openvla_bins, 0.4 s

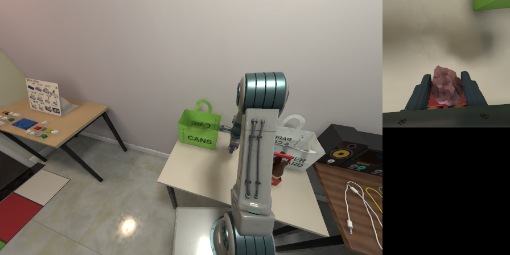R 250 129 805, 0 72 69, 30 -66 69, 43. Base. Head 1 44. Camera 1528, 0 -72 -69

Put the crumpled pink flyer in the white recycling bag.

194 89 112 128 128 128 85 128 128 128 128 128
